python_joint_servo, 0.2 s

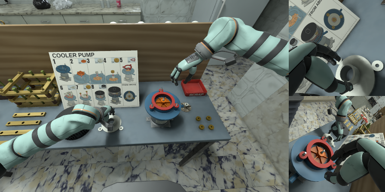R joints 81 66 -57 94 -84 89 101, 490 -165 237, -2 1 -100, -11 99 2, 25, tips 13 21 104, 20 59 105, 6 59 105. L joints 38 49 -44 127 57 -100 88, 442 151 47, 0 0 -100, -99 17 0, 51, tips 13 -8 105, 20 -71 105, 5 -71 105. Torso joints 230. Base. Head -2 41. Camera 149 -3 551, 65 -3 -76, -4 -100 1
right.servo_j([1.411, 1.155, -1.002, 1.634, -1.461, 1.556, 1.764])
right.gripper.move(0.025)
right.move_thumb(0.013, 0.021, 0.104)
right.move_index(0.020, 0.059, 0.105)
right.move_middle(0.006, 0.059, 0.105)
left.servo_j([0.658, 0.855, -0.763, 2.221, 0.992, -1.743, 1.534])
left.gripper.move(0.051)
left.move_thumb(0.013, -0.008, 0.105)
left.move_index(0.020, -0.071, 0.105)
left.move_middle(0.005, -0.071, 0.105)
torso.move(0.230)
base.move(0.000, 0.000, 0.000)
head.move(-0.041, 0.717)

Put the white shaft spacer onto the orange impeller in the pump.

right.servo_j([1.339, 1.173, -1.033, 1.548, -1.465, 1.551, 1.611])
right.gripper.move(0.028)
right.move_thumb(0.013, 0.019, 0.104)
right.move_index(0.020, 0.060, 0.105)
right.move_middle(0.006, 0.060, 0.105)
left.move_thumb(0.012, -0.007, 0.105)
